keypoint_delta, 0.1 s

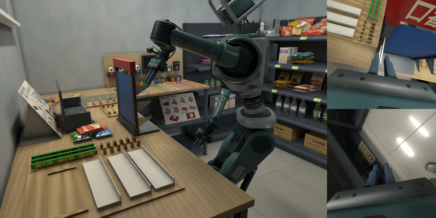R 210 717 1504, -47 84 27, 86 50 -5, 17. L -85 202 1176, -51 82 -27, -46 0 89, 15. Base. Camera 1274, -1 28 96, 100 4 0

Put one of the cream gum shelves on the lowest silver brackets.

R500500500 L508477491506504509502503507 B500500500
